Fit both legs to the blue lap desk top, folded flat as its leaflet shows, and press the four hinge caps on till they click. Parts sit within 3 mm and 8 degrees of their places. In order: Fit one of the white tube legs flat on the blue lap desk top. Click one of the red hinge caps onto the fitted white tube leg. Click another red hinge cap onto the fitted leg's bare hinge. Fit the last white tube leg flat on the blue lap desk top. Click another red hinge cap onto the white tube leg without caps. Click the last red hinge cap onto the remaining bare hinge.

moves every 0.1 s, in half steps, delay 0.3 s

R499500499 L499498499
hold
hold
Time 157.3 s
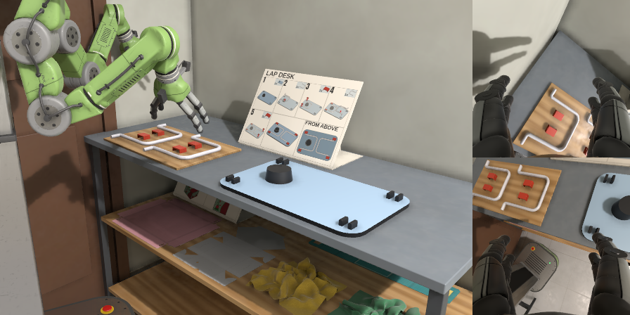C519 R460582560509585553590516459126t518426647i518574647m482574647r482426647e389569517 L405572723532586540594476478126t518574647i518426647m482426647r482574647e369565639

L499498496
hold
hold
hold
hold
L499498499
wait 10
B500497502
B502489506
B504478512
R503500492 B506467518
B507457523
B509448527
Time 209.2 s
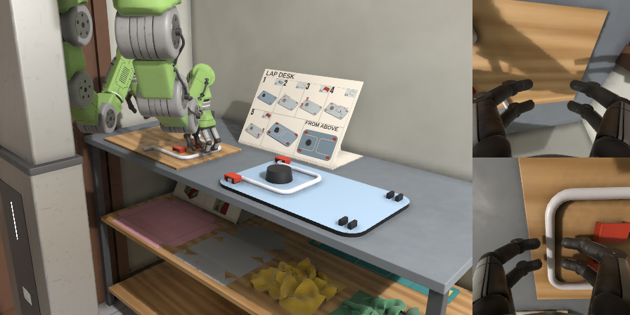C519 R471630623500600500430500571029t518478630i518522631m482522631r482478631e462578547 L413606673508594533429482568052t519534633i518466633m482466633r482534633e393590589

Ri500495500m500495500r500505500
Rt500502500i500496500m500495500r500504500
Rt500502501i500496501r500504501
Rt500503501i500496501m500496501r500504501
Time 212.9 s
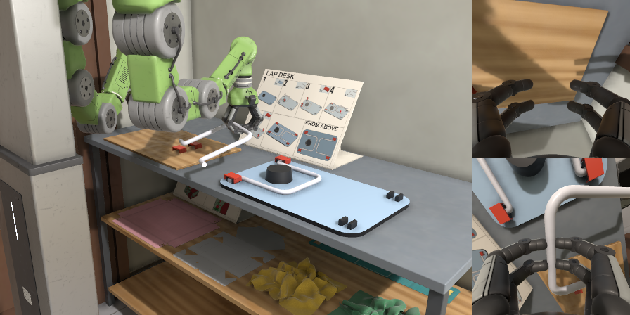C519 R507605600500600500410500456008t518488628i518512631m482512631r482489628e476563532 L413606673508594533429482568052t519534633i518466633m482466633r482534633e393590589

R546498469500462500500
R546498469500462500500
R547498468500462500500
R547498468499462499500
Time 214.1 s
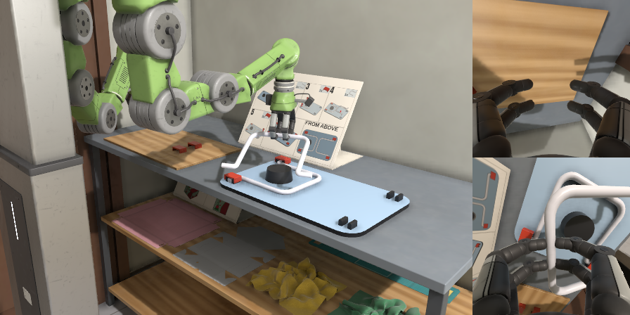C519 R537605582500600500474500403008t518488628i518511631m482512631r482488628e487556525 L413606673508594533429482568052t519534633i518466633m482466633r482534633e393590589

R532498455499462499500t500509497i500477480m500477480r500517493
R529498452499462499500
R525498448499462501500
R523496446499462501500
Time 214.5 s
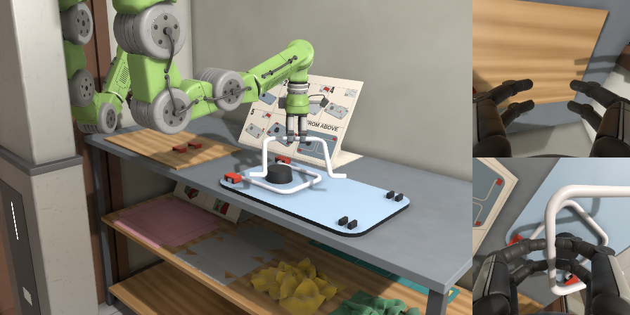C519 R545605574500600500502500400008t518488628i518511630m482512630r482488629e490555521 L413606673508594533429482568052t519534633i518466633m482466633r482534633e393590589

R517498452499466499500
R512498458499468499500e500508483
R509500460497470500500t500511495i500479483m500479483r500519491e502516484 Le501502504
R510500459499470501500e502510484
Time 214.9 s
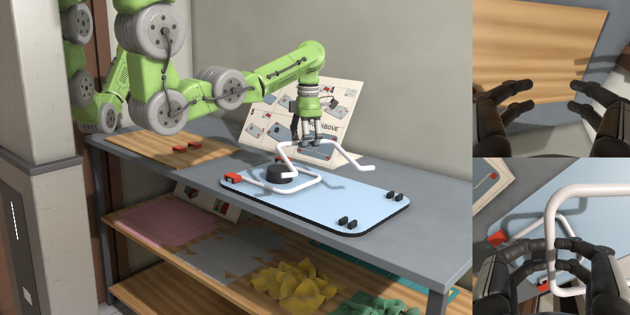C519 R551605563500600500530500405008t518487630i518510629m482511629r482487630e490553516 L413606673508594533429482568052t519534633i518466633m482466633r482534633e393590589

R512500452500466500500t500512493i500480484m500480484r500520488e500510480 Le500496500
R515502446499464499500e499508479
R512512446499466499500e497508480
R510520453499472501500e499514482 Le501498501
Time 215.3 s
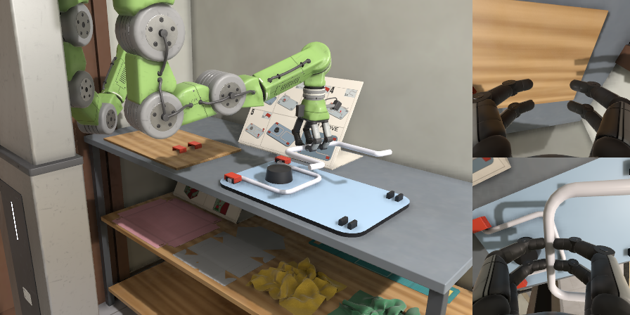C519 R553605555500600500550500414008t518486631i518510628m482510628r482487631e490556512 L413606673508594533429482568052t519534633i518466633m482466633r482534633e393590590

R507524470499482501500e502524490 Le501496501
R502524487i500480485m500480485e500522497 Le500496500
R500516497e499510499
hold
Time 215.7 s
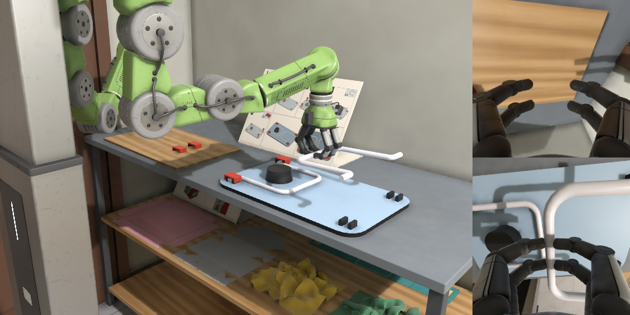C519 R556609545500600500569500427008t518486631i518510628m482510628r482487631e489559508 L413606673508594533429482568052t519534633i518466633m482466633r482534633e393589589

R499498499500500497500
hold
hold
Rt500512492m500480486
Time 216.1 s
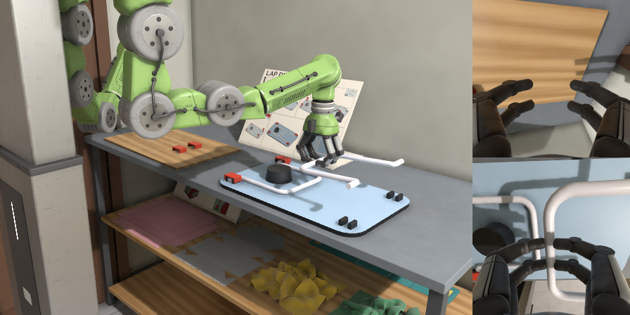C519 R556612544500600500570500428008t518486631i518510628m482510628r482487631e489561508 L413606673508594533429482568052t519534633i518466633m482466633r482534633e393589589

hold
R499504499
R497516497i500481486r500521487
R497526497
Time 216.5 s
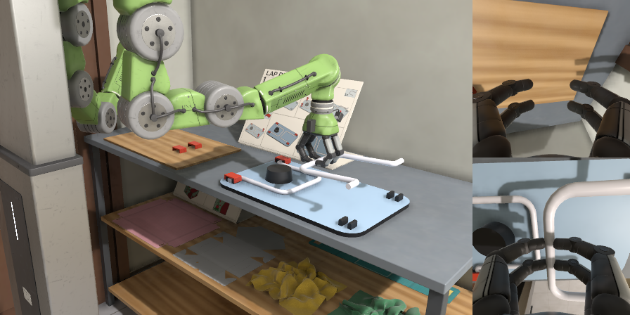C519 R556612544500600500570500428008t518486630i518510628m482510628r482487631e489561508 L413606673508594533429482568052t519534633i518466633m482466633r482534633e393589589

R497530497
R499528499
R497528497
R497528497i500481487m500480487
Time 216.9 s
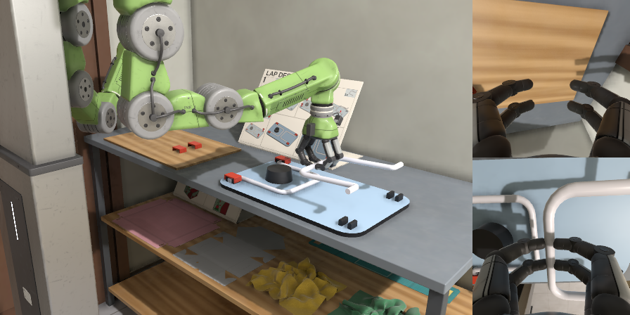C519 R556616544500600500570500428008t518487630i518510628m482510628r482487631e489564508 L413606673508594533429482568052t519534633i518466633m482466633r482534633e393589589

R497528497
R500526497503502500500
R499524499506502503500
R499522499510500507500
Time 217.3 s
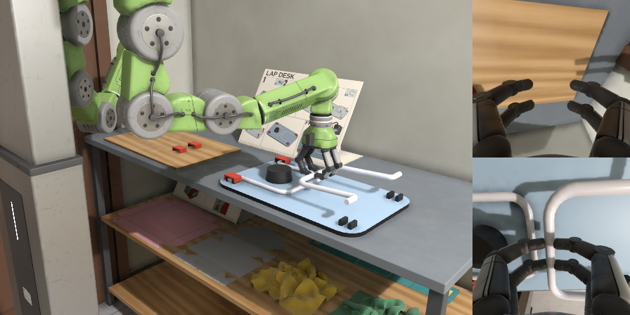C519 R556622544500600500570500428008t518487630i518510628m482510629r482487631e488567507 L413606673508594533429482568052t519534633i518466633m482466633r482534633e393589589

R499520499514500511500
R499518496514500514500
R500512497511500511500
R499506499507500507500t500513492r500521486
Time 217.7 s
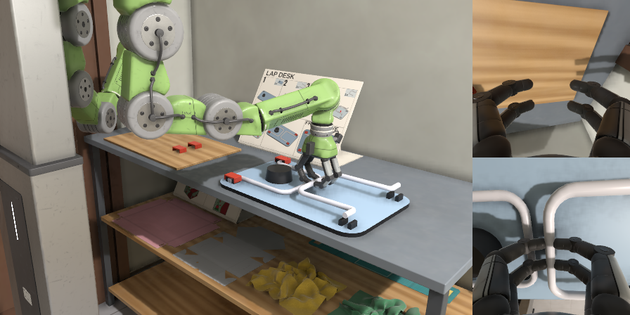C519 R556628544496600505569506428008t518487630i518510628m482510629r482487631e490569506 L413606673508594533429482568052t519534633i518466633m482466633r482534633e393589589

R499500499504500501500
hold
Ri500481488m500481488r500521485
hold
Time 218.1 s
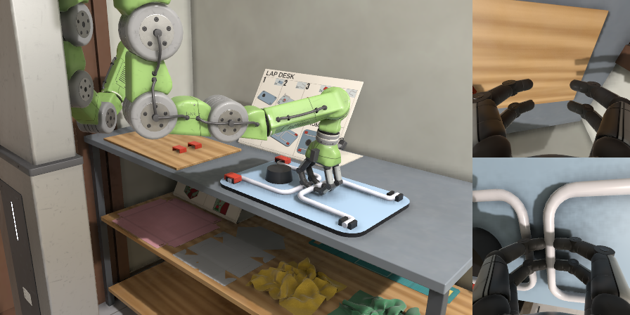C519 R555630544488599512568517429008t518487630i518510628m482510628r482487631e492569506 L413606673508594533429482568052t519534633i518466633m482466633r482534633e393589589

hold
R499500499
R497500500501500501500
hold
hold
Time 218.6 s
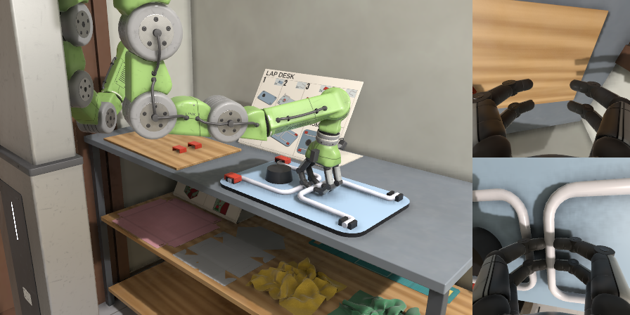C519 R555630544489599512568516429008t518487630i518510628m482510628r482487630e492569506 L413606673508594533429482568052t519534633i518466633m482466633r482534633e393589589

hold
R500502500t500507496i500490495m500490495r500512494
Rt500500499i500499500m500499500r500501500
R499502499t500499500i500501500m500501500r500499500
Rt500499500m500501500
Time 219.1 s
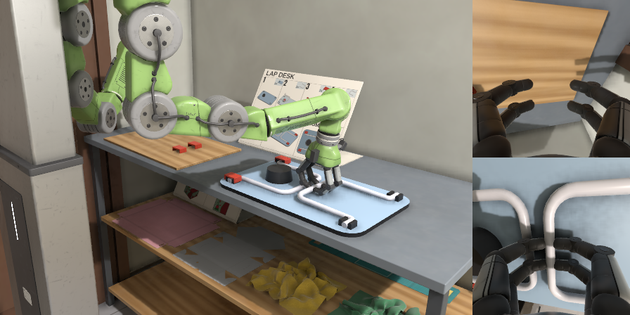C519 R555631544488599513568517429008t518486630i518510628m482510629r482487631e492569506 L413606673508594533429482568052t519534633i518466633m482466633r482534633e393589589

Rt500498499i500501499m500501499r500499499
Rt500498499i500502499m500502499r500498499
Rt500493500i500509501m500508501r500493500
Rt500495500m500509501r500491500
Rt500496501m500507502r500492500
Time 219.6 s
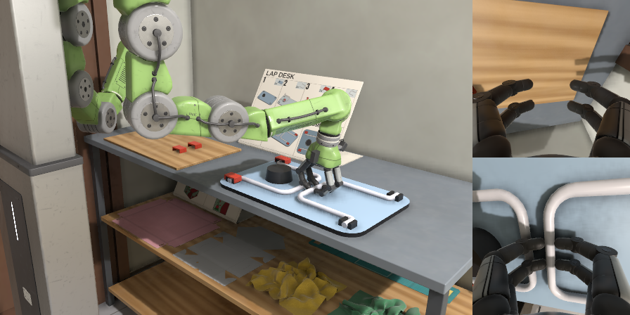C519 R555631544488598513568518429014t518483630i518513629m482513629r482485630e492569506 L413606673508594533429482568052t519534633i518466633m482466633r482534633e393589589

Ri500503501m500503501r500494500
R497496500t500498501i500502501m500502501r500495501
R496480501t500496501i500504501m500504501r500495501
R493458504t500496500i500503500
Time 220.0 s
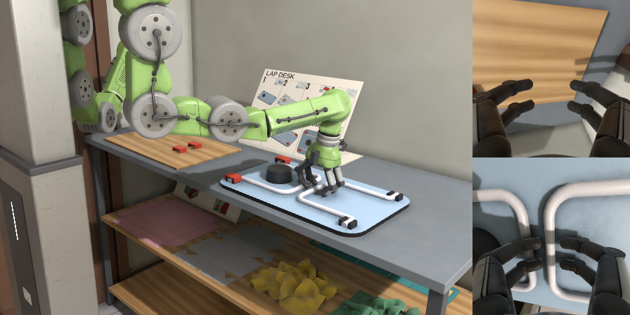C519 R555631544488598513568517429026t518478631i518520630m482520630r482477630e492569506 L413606673508594533429482568052t519534633i518466633m482466633r482534633e393589589

R484432513499510499500t500499499i500502500r500501500
R473418521499524499500t500499499i500503500m500503500r500501500
R457422536499540499500t500494501i500508500m500507500r500496500
R442438549500554497500t500491503i500510503m500510503r500492503
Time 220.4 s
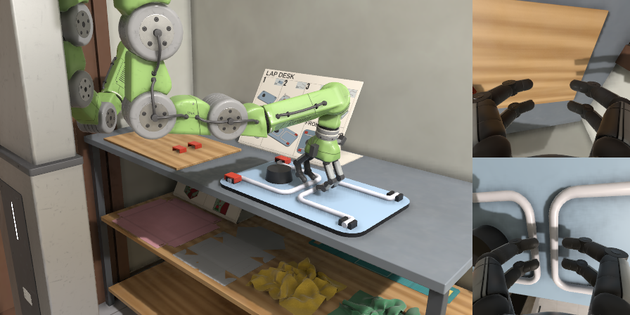C519 R554623546489599513566517427033t518475631i518524630m482524631r482473631e491567506 L413606673508594533429482568052t519534633i518466633m482466633r482534633e393589589

R430458560500562497500
R424476566501564499500
R422490569503564500500
R422496569506562500500
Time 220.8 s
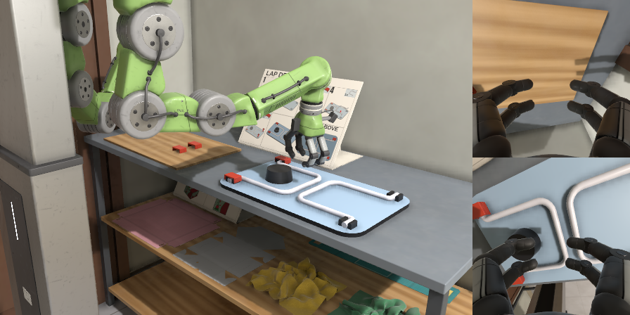C519 R543610556497599515537515408050t518467633i518533633m482533633r482468633e482567506 L413606673508594533429482568052t519534633i518466633m482466633r482534633e393589589

R420500570508562500500
R422500569508564500500
R420500567510564502500
R423498567511562500500
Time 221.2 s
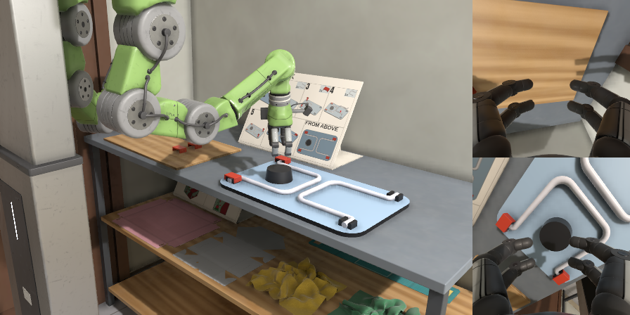C519 R527609571506598518493518402052t518466633i518534633m482534634r482466634e473573507 L413606673508594533429482568052t519534633i518466633m482466633r482534633e393589589

R423500567514562500500
R423500567516562502500
R423498567517562503500
R420498567518562504500
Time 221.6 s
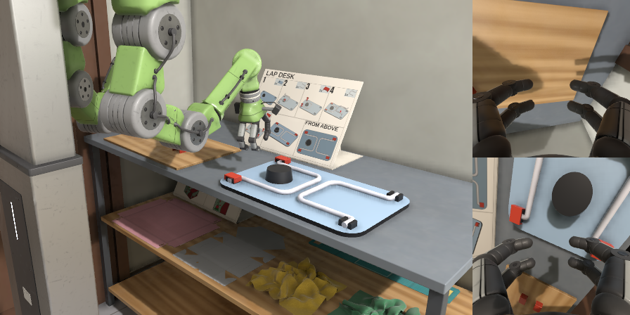C519 R511609586515597520450525417052t518466633i518534633m482534634r482466634e467579511 L413606673508594533429482568052t519534633i518466633m482466633r482534633e393589589

R420500567517562506500
R422498569517562509500
R423498570518562513500
R422498569518560516500
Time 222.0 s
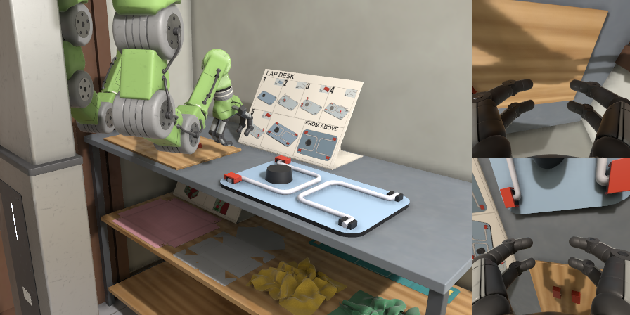C519 R495609600523595522419532450052t518466633i518534633m482534634r482466634e463581518 L413606673508594533429482568052t519534633i518466633m482466633r482534633e393589589

R422498569517560517500
R422498569517562517500
R420500570517562517500
R420502570518560516500
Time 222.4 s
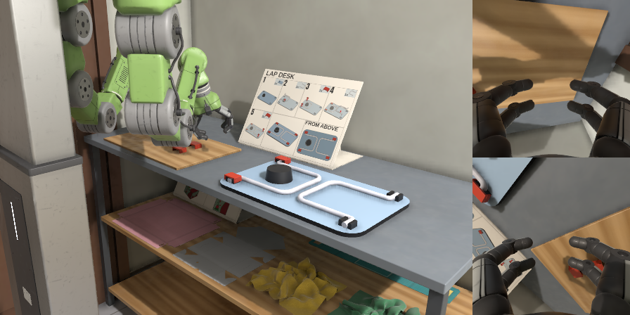C519 R478609616525594523404527494052t518466633i518534633m482534634r482466634e458580531 L413606673508594533429482568052t519534633i518466633m482466633r482534633e393589589

R423508567518560516500
R427520563518560516500
R444536549515554516500
R466548531514546514500
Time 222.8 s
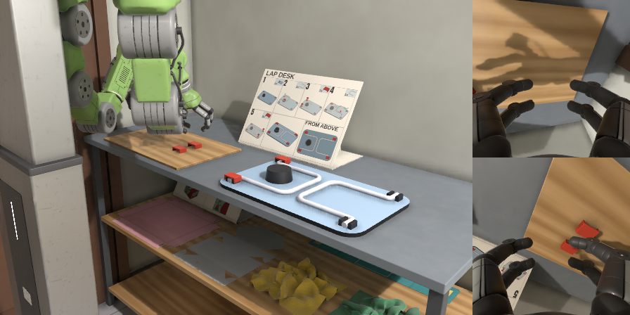C519 R461610631525594522409515539052t518466633i518534633m482534634r482466634e451575544 L413606673508594533429482568052t519534633i518466633m482466633r482534633e393589589

R486546514513534510500
R497534500508522506500
R501518496504510504500
hold
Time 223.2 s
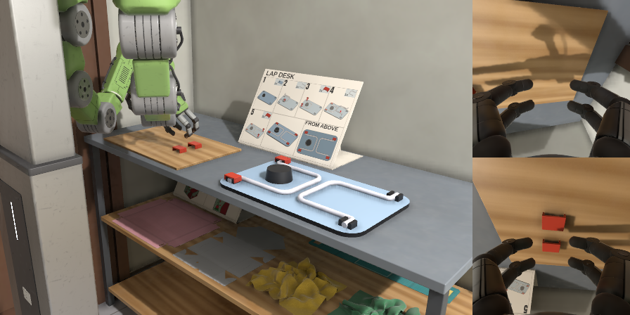C519 R453619639525594522427503569052t518466633i518534633m482534634r482466634e447574550 L413607673508594533429482568052t519534633i518466633m482466633r482534633e393589589

hold
hold
hold
hold
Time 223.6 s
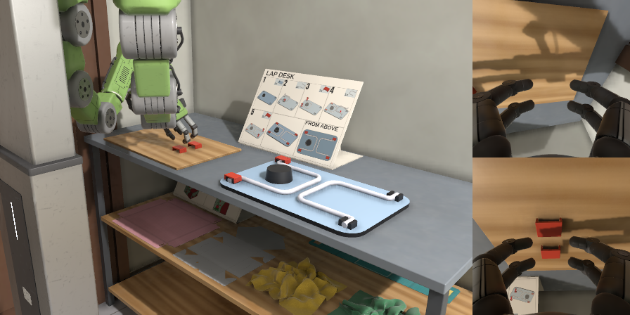C519 R453621639524594523430500572052t518466633i518534633m482534634r482466634e448575549 L413606673508594533429482568052t519534633i518466633m482466633r482534633e393589589

R504498496
hold
R501498496
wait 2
R499514496
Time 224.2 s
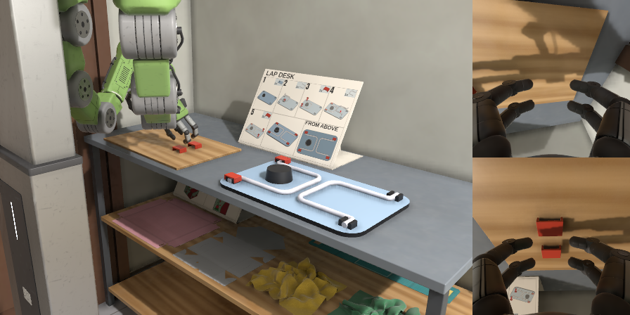C519 R453621639524594523430500572052t518466633i518534633m482534634r482466634e448575549 L413606673508594533429482568052t519534633i518466633m482466633r482534633e393589589

R499532496
R500540494
R500534497503500500500t500504497i500498497m500497497r500502497
R500522497t500509497i500492497m500492497r500508497
R499508496t500512498i500488498m500488498r500512498
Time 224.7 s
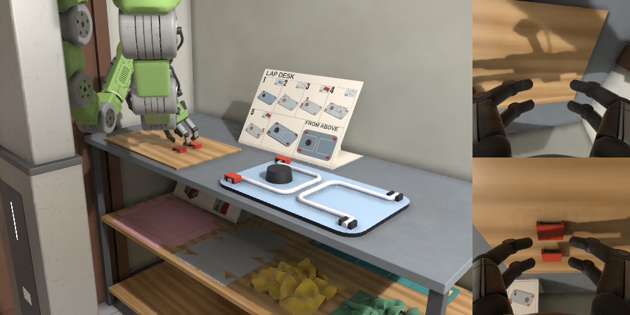C519 R453626639524594522430501572052t518466633i518534633m482534634r482466634e448577548 L413606673508594533429482568052t519534633i518466633m482466633r482534633e393589589

Rt500508499m500490499r500510499
R500500497t500504500i500500499m500494500r500505500
Rt500506498i500494497m500497498r500503498
Rt500512495i500485493m500490494r500510494
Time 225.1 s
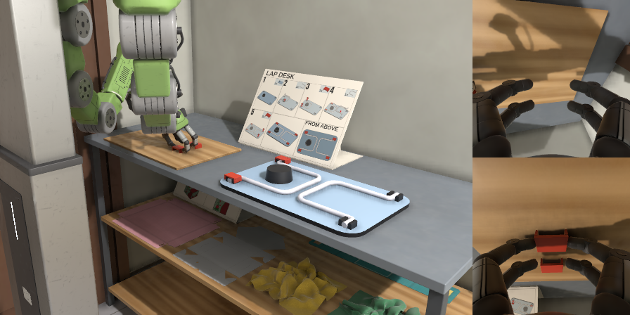C519 R453629638524594523430500572039t518474631i518529632m482525631r482475631e448578547 L413606673508594533429482568052t519534633i518466633m482466633r482534633e393589589

Rt500516492i500476489m500483490r500517490
Rt500516492i500475488m500484491r500516491
R500496497t500514493i500477490m500493497r500507497
R503480494t500513494i500480492m500502503r500498503
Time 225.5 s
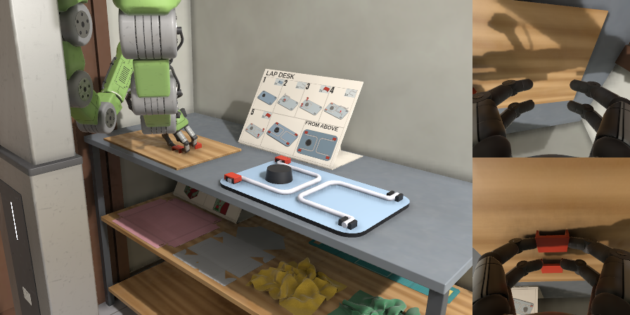C519 R453630638524594523430500572038t518476631i518529631m482517627r482483627e448578547 L413606673508594533429482568052t519534633i518466633m482466633r482534633e393589589

R510460490t500510495i500483494m500506504r500494504
R527440479t500508496i500487496m500508505r500492505
R544430465t500506497i500490497m500509504r500491504
R564444451t500505498i500492498m500508503r500492503e526504472
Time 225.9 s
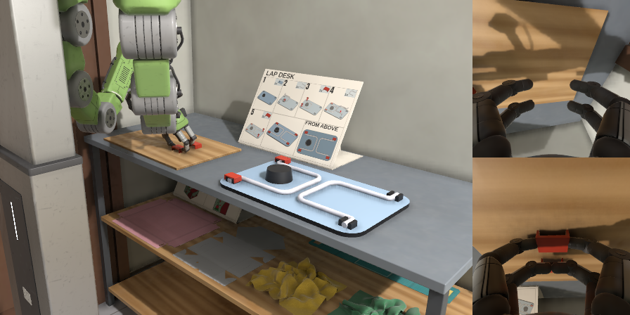C519 R453627638524594524430500572037t518476631i518529630m482508624r482492624e448578547 L413607673508594533429482568052t519534633i518466633m482466633r482534633e393589589

R581464440t500504498i500494498m500507502r500494502e534510461 Le501506504
R590482434r500495501
R591494430t500505498i500493498r500498500
R591498433t500507497i500489497m500498499r500502499
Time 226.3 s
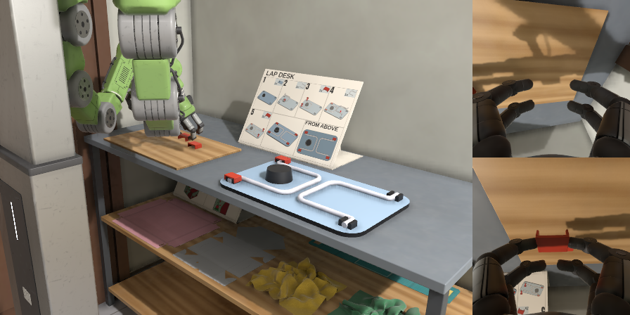C519 R464615630524594524430499572038t518475631i518529631m482518628r482482628e454580540 L413606673508594533429482568052t519534633i518466633m482466633r482534633e393589589

R591500433t500509496i500485495m500493497r500507497
R590500432t500511495i500482493m500490495r500509496
R591500430i500482493r500508497
R593500432i500483494m500496499r500504499
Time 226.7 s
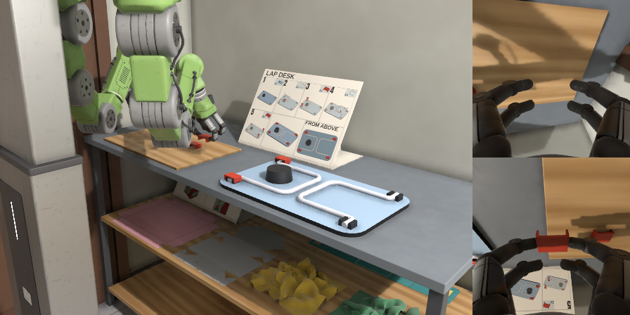C519 R483614617524594524430499572038t518475631i518529631m482520629r482480628e461585529 L413606673508594533429482568052t519534633i518466633m482466633r482534633e393590590

R593500432t500510496i500484494m500500501r500500501
R593500432t500509496i500486495m500503502r500497501
R590500432t500508497i500488496m500504502r500496502
R590498432t500507497i500490497m500505502r500495502
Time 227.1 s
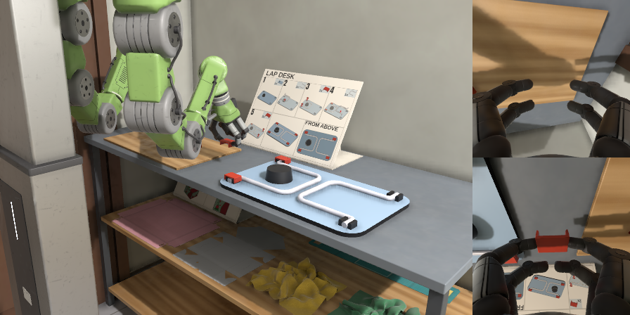C519 R502614603523594524430499572037t518476631i518529631m482512625r482488625e466588520 L413606673508594533429482568052t519534633i518466633m482466633r482534633e393590590

R590498432t500506497i500491497m500505502r500495502
R590500432t500505498i500492498m500505502r500495502
R590500432i500492498
R587498429t500506498i500491497m500501500r500499500
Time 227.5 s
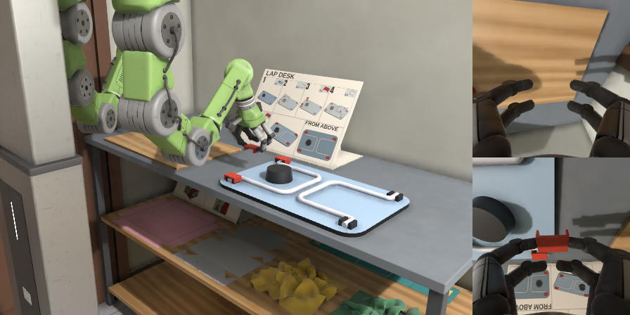C519 R521614589523594524430499572038t518476631i518529631m482516627r482484627e471589514 L413606673508594533429482568052t519534633i518466633m482466633r482534633e393590590

R583498424t500507497i500488496m500498499r500503499
R574500416t500509496i500486495m500496498r500505498
R565500409i500485494m500495498r500505498
R552498401t500509496r500504498
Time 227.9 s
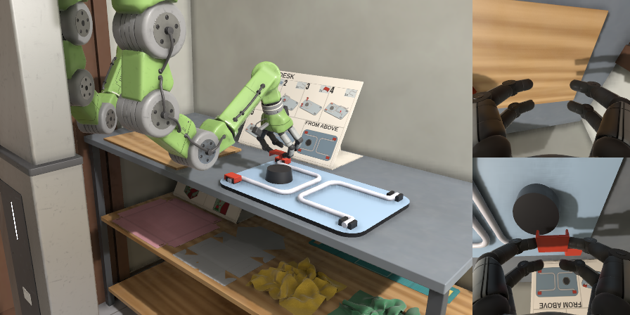C519 R539614574523594524430499572038t518475631i518529631m482519629r482480629e476589509 L413606673508594533429482568052t519534633i518466633m482466633r482534633e393590590

R542498397r500502499
R535498393i500486495
R531498391t500508497i500487496m500501501r500499501
R529500393i500488496m500502501r500498501
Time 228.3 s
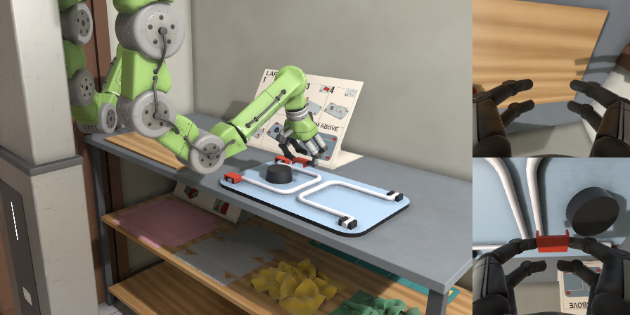C519 R552614555523594524430499572038t518476631i518529631m482515627r482486626e478589503 L413606673508594533429482568052t519534633i518466633m482466633r482534633e393590590

R529500393t500507497i500489496m500503501r500497501
R529500393t500506497i500490497m500503501r500497501
R531500391r500497501
R531500391
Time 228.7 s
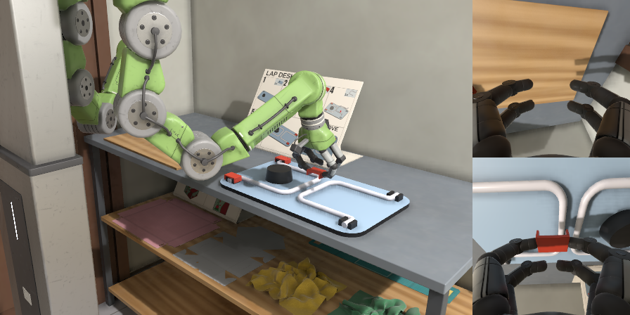C519 R559614532524594524430499572038t518476631i518529631m482515627r482485627e478589496 L413606673508594533429482568052t519534633i518466633m482466633r482534633e393590590

R528504394r500499500
R526516401t500507497i500489496m500499499r500501499
R523530415i500488496r500502499
R515538446t500508497i500487495m500498499
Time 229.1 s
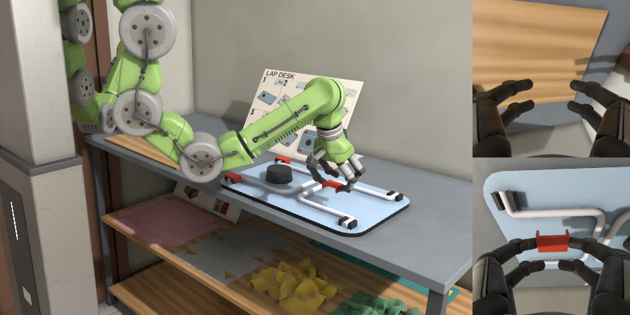C519 R565614510524594525430499572038t518476631i518529631m482518628r482482628e481588490 L413606673508594533429482568052t519534633i518466633m482466633r482534633e393590590

R504536479i500486495r500502500
R499522496m500498500
R497508500
Ri500487496
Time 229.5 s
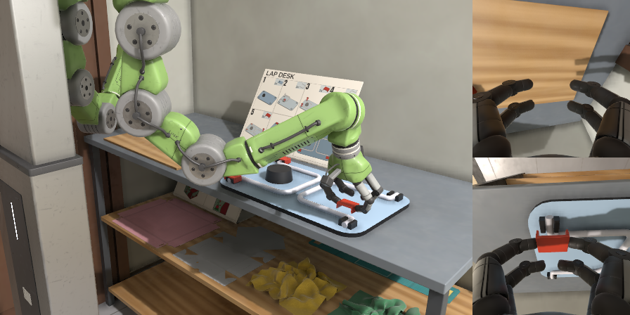C519 R570621495523594524430499572038t518476631i518529631m482517627r482483627e483589487 L413606673508594533429482568052t519534633i518466633m482466633r482534633e393590590

hold
Ri500488496m500501500r500499500
Rt500507497i500489496m500502500
R497498500i500490497m500503501r500498501
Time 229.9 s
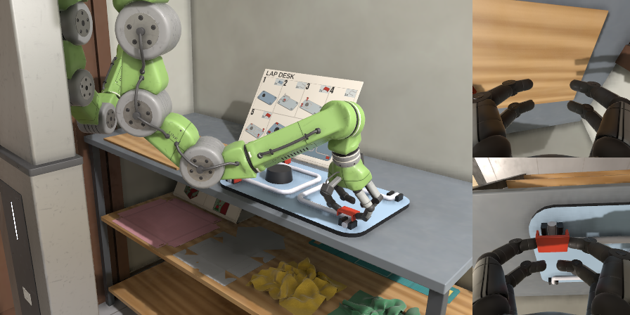C519 R569623495524594524430500572038t518476631i518529631m482515627r482485627e482589487 L413606673508594533429482568052t519534633i518466633m482466633r482534633e393590590

R496498501
hold
Ri500489496
hold
Rm500499499
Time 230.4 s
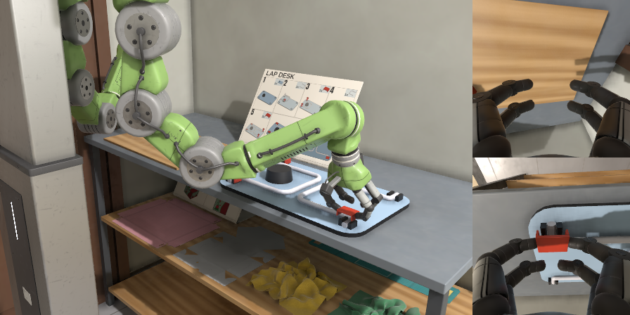C519 R569623495524594524430500572038t518476631i518529631m482518628r482483628e482589487 L413606673508594533429482568052t519534633i518466633m482466633r482534633e393590590

R501504499i500488496r500501499
R504512499t500508497m500498499
R503516500
R500518500i500487496r500501500
R499518499
R499518499
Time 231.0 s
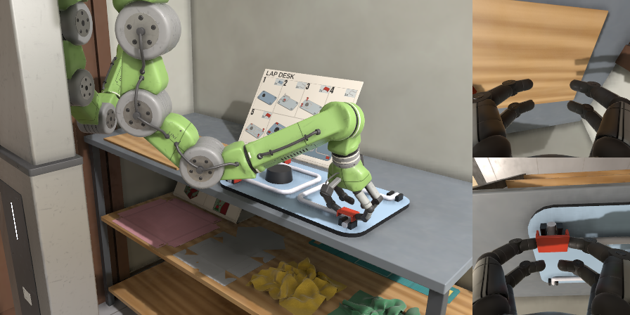C519 R570625495524594524430499572038t518476631i518529631m482517627r482483627e482590487 L413606673508594533429482568052t519534633i518466633m482466633r482534633e393590590

R499518499
R499520499
R499524499
R499524499
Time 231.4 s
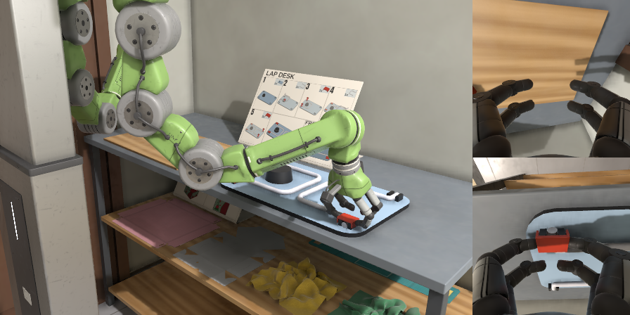C519 R570628495524594524430500572037t518476630i518529631m482516627r482484627e481591487 L413606673508594533429482568052t519534633i518466633m482466633r482534633e393590590

R499520499i500487497m500499500r500501499
R499510499t500509498i500485496m500498499r500502499
R499500499
R499492499
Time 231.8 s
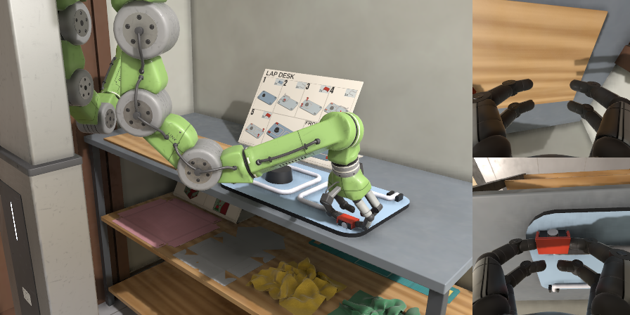C519 R570629495524594523430500572037t518476629i518529629m482516627r482484627e482591487 L412606673508594533429482568052t519534633i518466633m482466633r482534633e393590590

R499488499
Ri500486496m500501501r500499500
Rt500508497i500487496m500502501r500498501
Rt500507497i500488496m500503502r500497501
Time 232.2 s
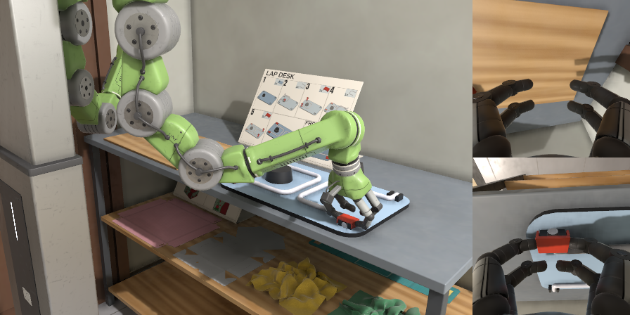C519 R570628495523594523431500572038t518476630i518529630m482514626r482486627e482590487 L413606673508594533429482568052t519534633i518466633m482466633r482534633e393590590

Rt500506497i500489496m500503501r500497501
Rt500503498i500494498m500501500r500499500
R499500499t500501500i500499500m500498499r500502499
Rt500499500i500501500m500499499r500501499
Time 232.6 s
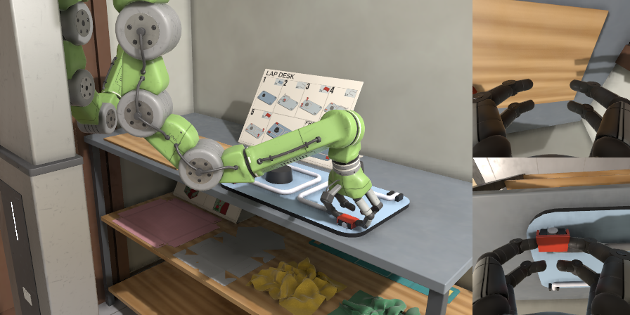C519 R570628495524594524430500572038t518476631i518530631m482516628r482484627e481590487 L413606673508594533429482568052t519534633i518466633m482466633r482534633e393590590

R497500500t500499500i500501500m500500499r500499500
Rt500498499i500502500m500502500r500498500 L499500499
Rt500497499i500503501m500503500r500497500
Rt500492499i500508509m500513502r500488502
R499500499t500492503i500508510m500515506r500485506
